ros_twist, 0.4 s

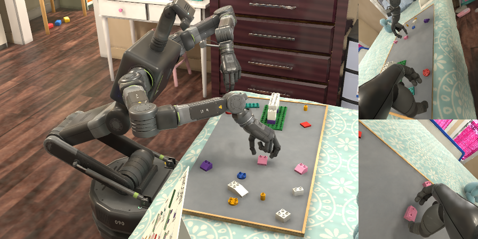R 661 -317 54, 0 0 -100, 100 5 0, 47, tips 15 16 124, 23 78 125, 7 78 126, -10 40 66, -21 39 59. L 422 96 95, 0 0 -100, -50 87 0, 43, tips 15 -17 124, 23 -75 125, 7 -76 125, -10 -40 66, -21 -39 60. Base. Camera 906 -1732 1000, -32 81 -49, 94 34 -5

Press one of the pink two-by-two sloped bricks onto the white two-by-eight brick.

right_twist: {linear: {x: 0.000, y: 0.005, z: 0.002}, angular: {x: 0.00, y: 0.00, z: 0.00}}
right_gripper: {position: 0.047}
right_thumb: {thumb_x: 0.000, thumb_y: 0.000, thumb_z: 0.000}
right_index: {index_x: 0.000, index_y: 0.000, index_z: 0.000}
right_middle: {middle_x: 0.000, middle_y: 0.000, middle_z: 0.000}
right_ring: {ring_x: 0.000, ring_y: 0.000, ring_z: 0.000}
right_little: {little_x: 0.000, little_y: 0.000, little_z: 0.000}
left_twist: {linear: {x: 0.000, y: 0.000, z: 0.000}, angular: {x: 0.00, y: 0.00, z: 0.00}}
left_gripper: {position: 0.043}
left_thumb: {thumb_x: 0.000, thumb_y: 0.000, thumb_z: 0.000}
left_index: {index_x: 0.000, index_y: 0.000, index_z: 0.000}
left_middle: {middle_x: 0.000, middle_y: 0.000, middle_z: 0.000}
left_ring: {ring_x: 0.000, ring_y: 0.000, ring_z: 0.000}
left_little: {little_x: 0.000, little_y: 0.000, little_z: 0.000}
cmd_vel: {linear: {x: 0.000, y: 0.000}, angular: {z: 0.000}}
